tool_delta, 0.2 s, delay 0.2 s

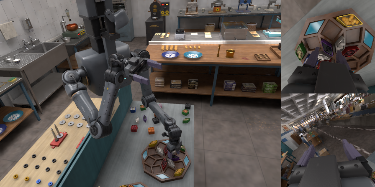R 23 367 706, 79 8 -60, -60 26 -76, 94. L 142 1067 830, 0 100 0, -84 0 -54, 58. Base. Camera 1143, -5 55 83, 100 8 0

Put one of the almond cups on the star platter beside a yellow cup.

R500500500 L449413500500500496507 B500500500
